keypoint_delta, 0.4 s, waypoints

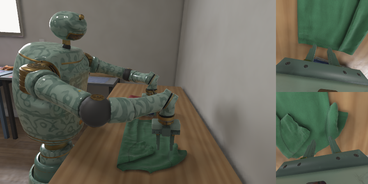R 134 439 637, 5 100 1, 100 -5 -8, 43. L 101 438 971, 6 100 -1, -100 6 7, 37. Base. Camera 501, 1 30 95, 100 -5 0

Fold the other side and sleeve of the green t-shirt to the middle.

R516476503494497501482504502 L529474500494498500485503500 B500500500
